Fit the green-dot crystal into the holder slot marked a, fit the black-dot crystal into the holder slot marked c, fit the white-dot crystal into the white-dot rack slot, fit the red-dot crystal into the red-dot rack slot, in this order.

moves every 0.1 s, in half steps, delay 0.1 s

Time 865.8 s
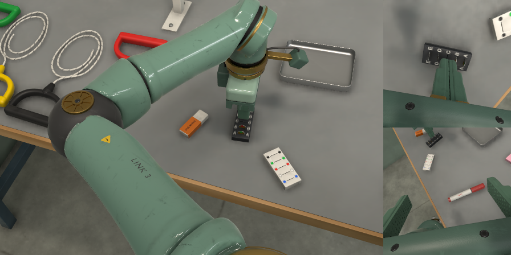C554 R590636346441568543565508576110e683632303 L513687390501600500479500402000e460626341

hold
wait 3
L500506498
L500512498
L500512500
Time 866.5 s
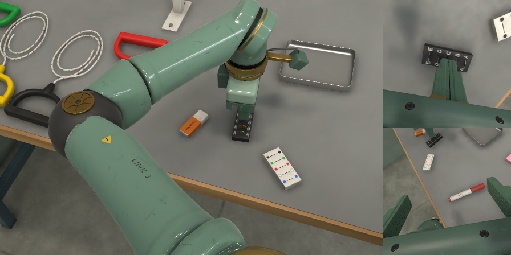C554 R590636346441568543565508576110e683632303 L513688390500600500480500402000e460626341

L500510500
L500508500
L500506498
hold
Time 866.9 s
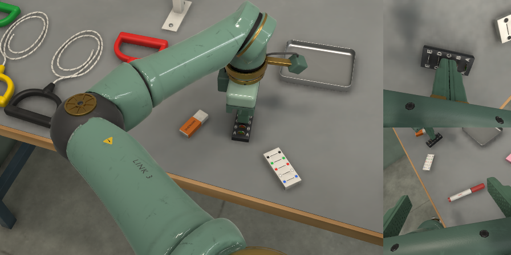C554 R590636346441568543565508576110e683632303 L513690391500600500480500402000e461627341

hold
L500500500
hold
hold
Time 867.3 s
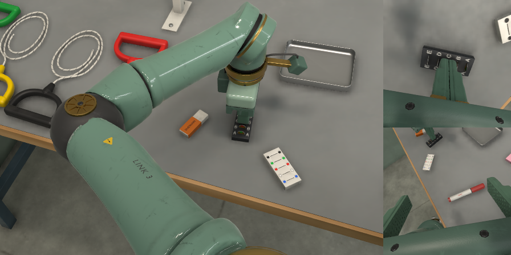C554 R590636346441568543565508576110e683632303 L513691391500600500480500402000e460627341

hold
L500500498
L500502498
L500504500
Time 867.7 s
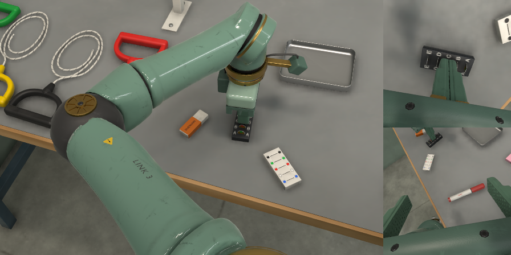C554 R590636346441568543565508576110e683632303 L513691390500600500480500402000e461627341

L500502500500500500507
hold
L500500498
hold
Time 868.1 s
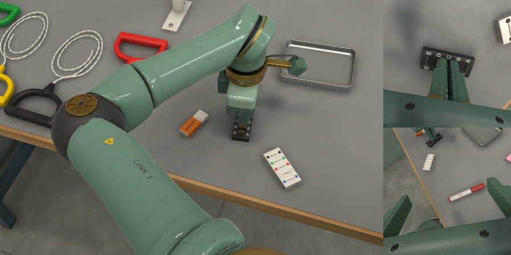C554 R590636346441568543565508576110e683632303 L513692390500600500480500402004e461627341

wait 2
L500494500
L500490500
L500484498
L500480498
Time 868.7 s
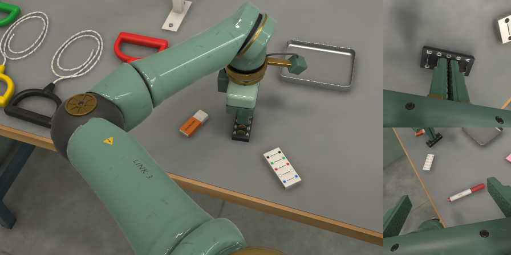C554 R590636346441568543565508576110e683632303 L513690391500600500480500402004e461627341

L501482506
L502486512
L502492516
L502496516
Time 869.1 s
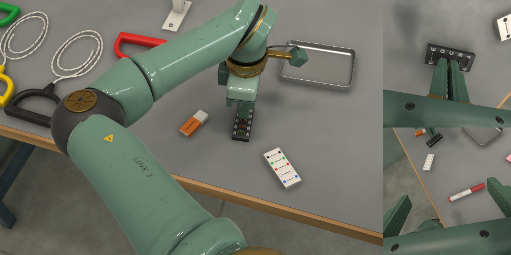C554 R590636346441568543565508576110e683632303 L513687392501600500480500402004e461626342

L503502510
L501506504
hold
hold
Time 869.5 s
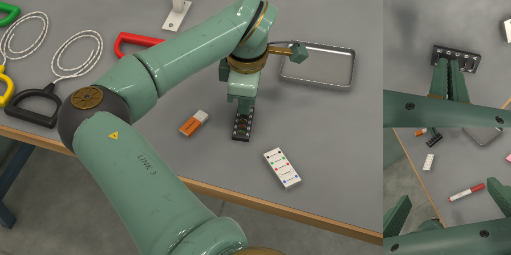C554 R590636346441568543565508576110e683632303 L513688394500600500480500402004e463626343

hold
L500500498
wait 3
L500502500
L500506500
L502510500
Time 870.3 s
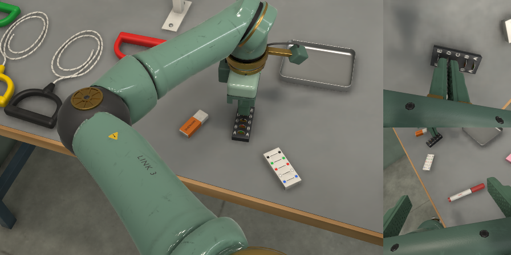C554 R590636346441568543565508576110e683632303 L513688394501600500480500402004e463626343

L502510498
L500510498
L500508498502500500500
L500504500
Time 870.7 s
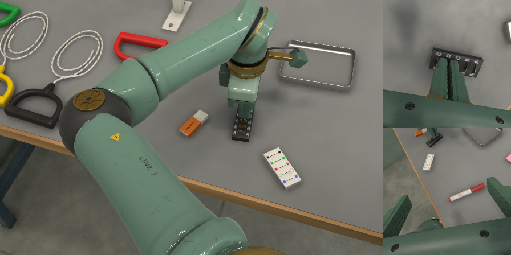C554 R590636346441568543565508576110e683632303 L513691394500600500480500402004e463627343

L500502500
hold
hold
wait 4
L500498498500500500497
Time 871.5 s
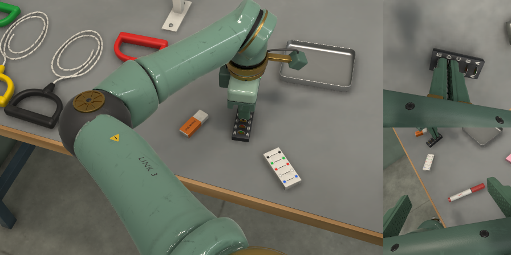C554 R590636346441568543565508576110e683632303 L513692394501600501480501402004e463628343

hold
hold
L500500500
L500498500
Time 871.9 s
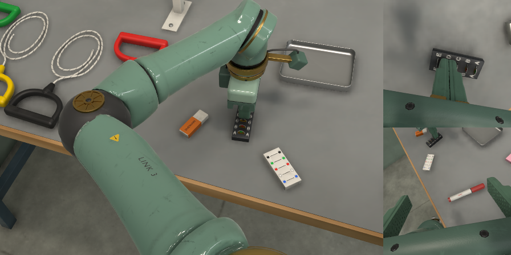C554 R590636346441568543565508576110e683632303 L513691394501600501480501402000e463628343

L500494500
L500488498
L500484498
L500482500
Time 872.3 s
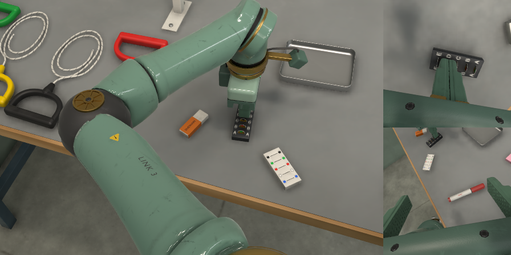C554 R590636346441568543565508576110e683632303 L513690394501600501480501402000e463627343

L500480500
L501480494500496500500
L506484485500492500500
L511486476500486500500
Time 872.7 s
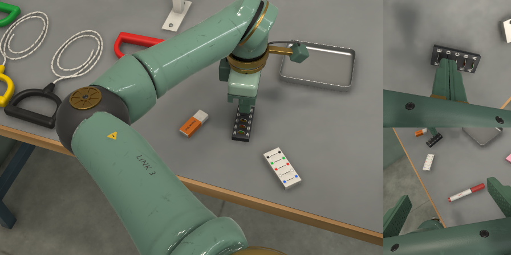C554 R590636346441568543565508576110e683632303 L514687394501600501481501402000e462625343

L518486465500480500500
L524486454500474500500
L529488444498468500500
L528490440498466500500
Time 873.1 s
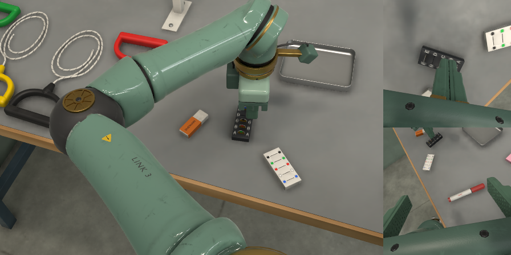C554 R590636346441568543565508576110e683632303 L517684387501600501494501400000e461625342

L529494442500466500500
L531498442500466500500
L531500442498466500500
L529502444498468500500
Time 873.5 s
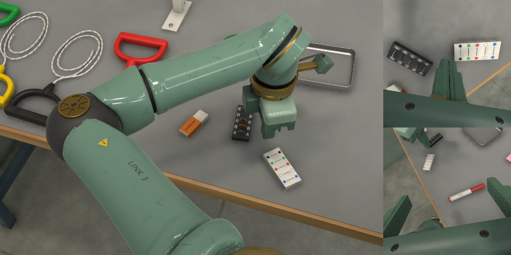C554 R590636346441568543565508576110e683632303 L523683375500600501519501402000e460627341

L526504448500470500500
L521504459500476498500
L516506470500482498500
L510510481498490500500
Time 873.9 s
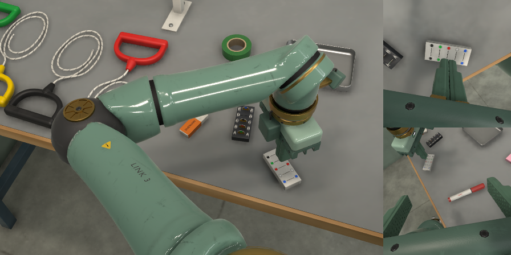C554 R590636346441568543565508576110e683632303 L529683365500600501539501408000e460629341

L505518491498496500500
L501518496
L500510498
hold
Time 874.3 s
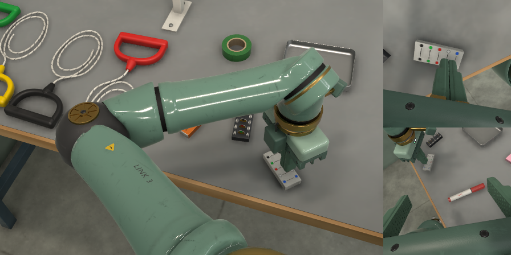C554 R590636346441568543565508576110e683632303 L530686362500600500544500410000e461631341

hold
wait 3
L500506500
L500512502
L500512500
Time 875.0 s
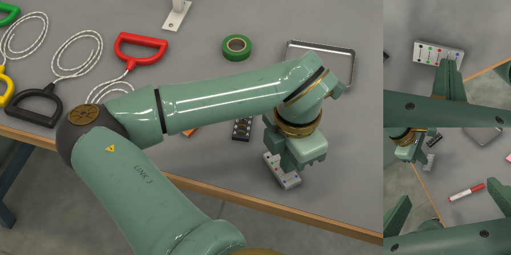C554 R590636346441568543565508576110e683632303 L530688362500600500544500410000e461632341

L500510500
L500508500
L500506500
hold
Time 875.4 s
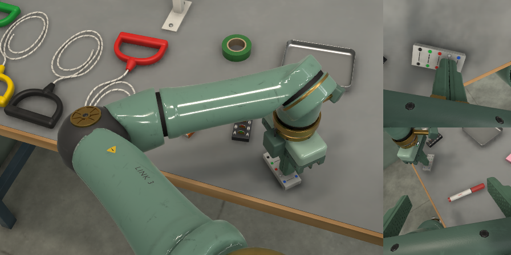C554 R590636346441568543565508576110e683632303 L530690362500600500544500410000e461633341

L500502498
hold
hold
hold
hold
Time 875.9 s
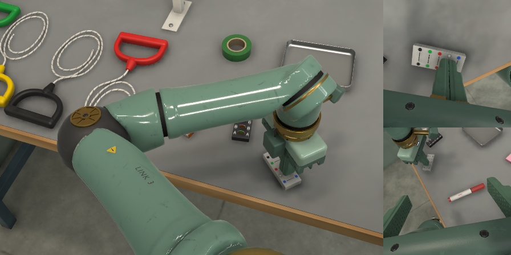C554 R590636346441568543565508576110e683632303 L530690362500600500544500410000e461633341

hold
L500498498
L500496498
L500494498
L500494498
L500498498
L500502500
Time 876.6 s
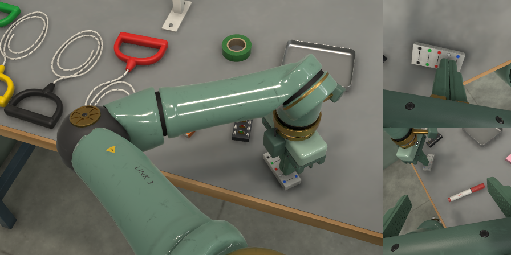C554 R590636346441568543565508576110e683632303 L530689362500600500544500410000e461632341

L500506500
L502506500
hold
hold
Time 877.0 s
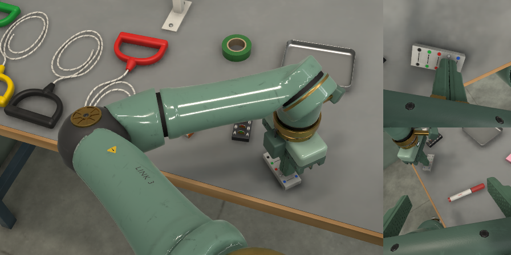C554 R590636346441568543565508576110e683632303 L530690362500600500544500410000e461633341

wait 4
L498502498
L498504498
hold
L500502498502500500507
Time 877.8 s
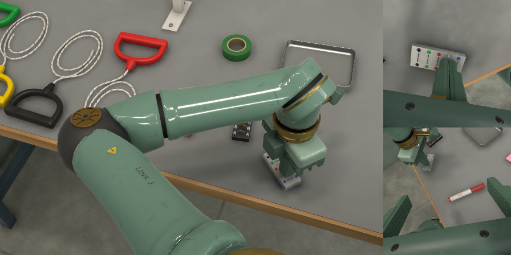C554 R590636346441568543565508576110e683632303 L530691362500600500544500410000e461633340

hold
L500500500500500500500
hold
L500498500
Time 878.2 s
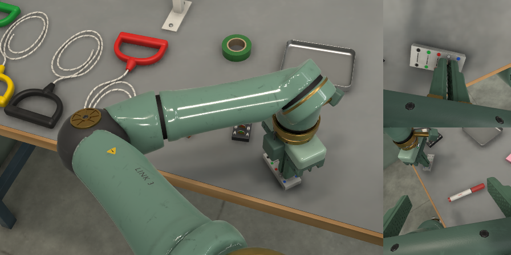C554 R590636346441568543565508576110e683632303 L530691362500600501544500410004e461633340

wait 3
L500496498
L500490498
L500484500
L498482500
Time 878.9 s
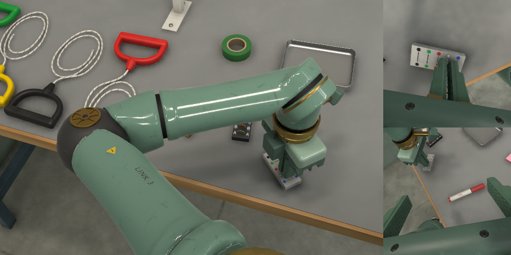C554 R590636346441568543565508576110e683632303 L530690362500600501544500410004e461633340

L495482505500504500500
L490484513500510500500
L483486522500518500500
L478486531500524500500
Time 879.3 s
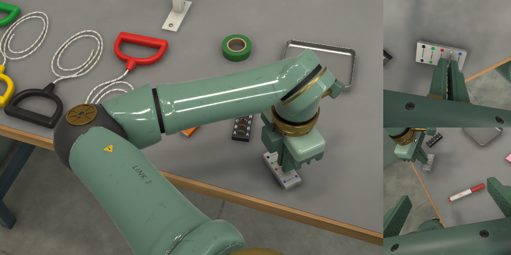C554 R590636346441568543565508576110e683632303 L529687363501600501541500409004e460631340

L473486538500530500500
L467490543500532500500
L467494543500534502500
L466496545500534502500
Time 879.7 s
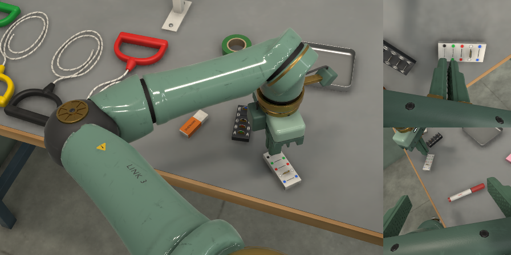C554 R590636346441568543565508576110e683632303 L523684371501600500521500402004e458628339

L467500545500534500500
L467504543500532500500
L471506540502530500500
L475508538502528500500
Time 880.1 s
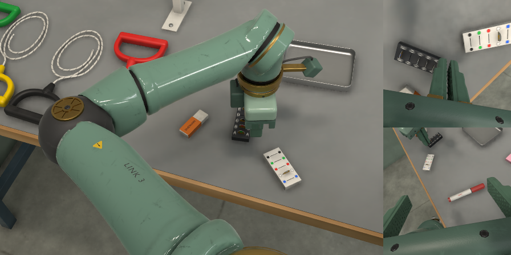C554 R590636346441568543565508576110e683632303 L516685380500600500497500400004e458625339

L479510527500522500500
L486510518500514500500
L493510509
L498508502502502502500
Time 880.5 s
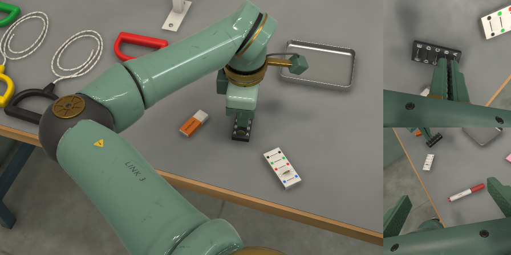C554 R590636346441568543565508576110e683632303 L512687387501600500481500402004e458625339

L500504500
L500502498500500500500
L500500498
hold
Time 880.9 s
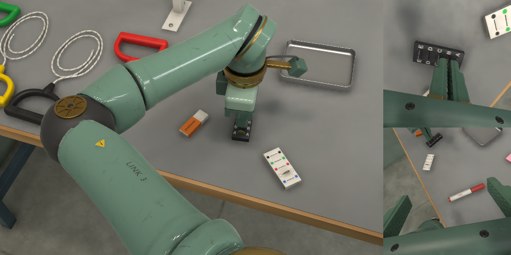C554 R590636346441568543565508576110e683632303 L512688387500600501480501402004e458626340

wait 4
L500502500
L500506500
L500510500
L500510498
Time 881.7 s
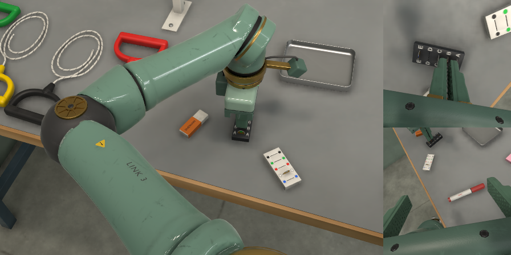C554 R590636346441568543565508576110e683632303 L512689387500600500480500402004e458626340

L500508498
L500508498
L500506500
L500504500
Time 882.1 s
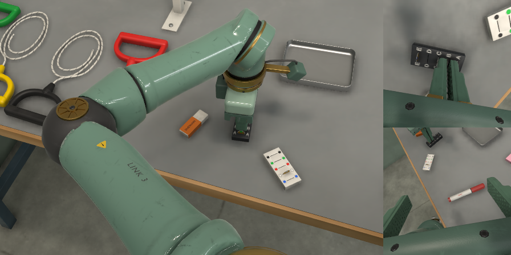C554 R590636346441568543565508576110e683632303 L512691387500600500480500402004e458627340

hold
hold
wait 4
L500498498500500500497
hold
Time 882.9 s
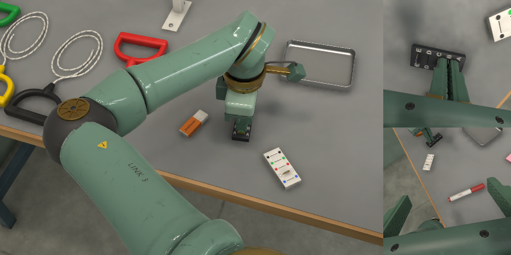C554 R590636346441568543565508576110e683632303 L512692387500600500480500402004e458627340

hold
L500500500
L500498500
L500494498
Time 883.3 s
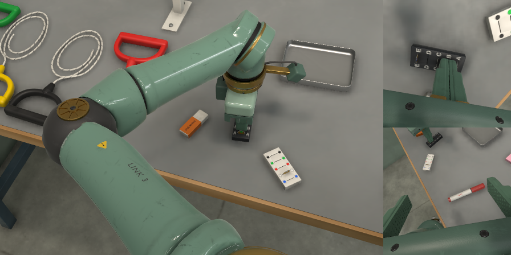C554 R590636346441568543565508576110e683632303 L512691387500600500480500402000e458627340

L500488498
L500484500
L500482500
L500480500
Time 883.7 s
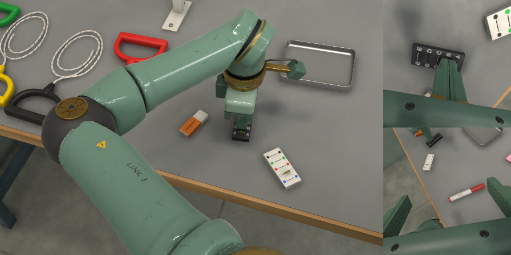C554 R590636346441568543565508576110e683632303 L512690387500600500480500402000e458626340

L501480496500498500500
L507484489500494500500
L512486482500486500500
L519486475500478500500
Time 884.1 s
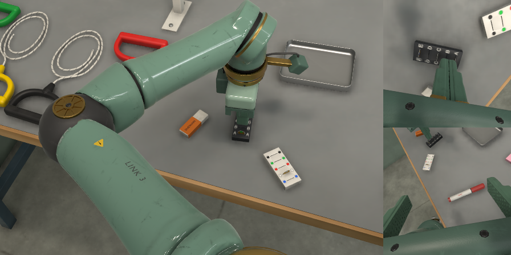C554 R590636346441568543565508576110e683632303 L512686386500600500482500402000e458625339

L524486469500474500500
L527488462500470500500
L529490460500466500500
L529494460500466500500
